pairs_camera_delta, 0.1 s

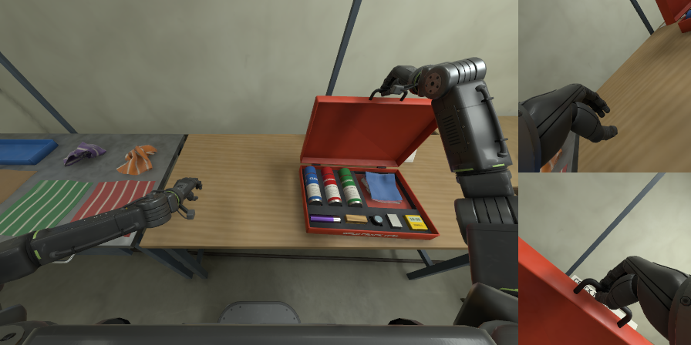R 401 -261 554, 3 18 98, 4 -98 18, 0, tips 13 32 104, 18 42 105, 3 40 104, -11 43 102, -24 45 92. L -228 74 637, 6 37 93, -17 92 -35, 24, tips 13 -21 105, 17 -58 105, 4 -58 105, -10 -58 102, -23 -60 92. Base. Head 0 49. Camera 637, 0 -66 -75

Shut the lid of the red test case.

R: position x=-1 y=+25 z=-21 rotation rx=+0.9 ry=-0.4 rz=+0.3 thumb thumb_x=+1 thumb_y=+9 thumb_z=-3 index index_x=+0 index_y=-3 index_z=-1 middle middle_x=+0 middle_y=-1 middle_z=-1 ring ring_x=+0 ring_y=-1 ring_z=+0 little little_x=-1 little_y=-3 little_z=-1 | L: position x=+0 y=+0 z=+0 rotation rx=+0.1 ry=+0.0 rz=+0.0 grip=-1 thumb thumb_x=+0 thumb_y=+0 thumb_z=+0 index index_x=+0 index_y=+0 index_z=+0 middle middle_x=+0 middle_y=+0 middle_z=+0 ring ring_x=+0 ring_y=+0 ring_z=+0 little little_x=+0 little_y=+0 little_z=+0 | base forward=+0 left=+0 turn_left=+0.0 | head pan=+0.1 tilt=-0.1
